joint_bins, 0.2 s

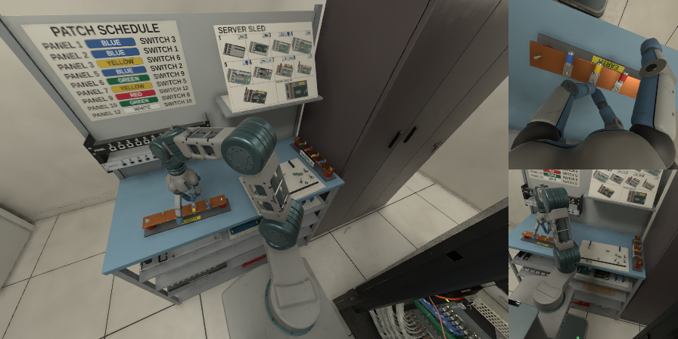R joints 11 -56 15 100 0 65 -20, 492 233 109, 0 0 -100, 43 90 0, 0, tips 0 -8 158, 104 0 152, 0 8 158, -104 0 152. Torso joints 550. Base. Camera 16 134 675, 67 -25 -70, -35 -94 0

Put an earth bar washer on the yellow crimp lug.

129 126 131 133 128 120 129 0 128 128 128 128 128 128 128 128 128 128 128 128 128 128 128 128
